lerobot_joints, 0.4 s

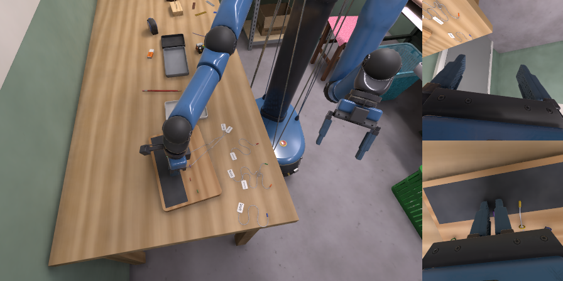R joints -7 60 27 -8 -80 -130, 753 -168 32, 14 -12 -98, -68 -74 0, 14. L joints 6 14 137 1 -110 -6, 534 257 208, 66 5 -75, 0 100 6, 94. Torso joints 575. Camera 976 100 739, -47 -25 -85, -48 88 0
{"right_j1.pos": -6.7, "right_j2.pos": 59.6, "right_j3.pos": 27.1, "right_j4.pos": -8.2, "right_j5.pos": -79.7, "right_j6.pos": -129.7, "right_grip.pos": 14, "left_j1.pos": 5.9, "left_j2.pos": 13.7, "left_j3.pos": 137.4, "left_j4.pos": 1.3, "left_j5.pos": -109.7, "left_j6.pos": -6.2, "left_grip.pos": 100, "t1.pos": 574.5}

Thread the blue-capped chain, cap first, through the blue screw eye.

{"right_j1.pos": -4.6, "right_j2.pos": 58.5, "right_j3.pos": 40.1, "right_j4.pos": -7.6, "right_j5.pos": -89.9, "right_j6.pos": -130.3, "right_grip.pos": 14, "left_j1.pos": 2.4, "left_j2.pos": 19.2, "left_j3.pos": 126.3, "left_j4.pos": -1.7, "left_j5.pos": -109.6, "left_j6.pos": 1.1, "left_grip.pos": 52, "t1.pos": 574.6}
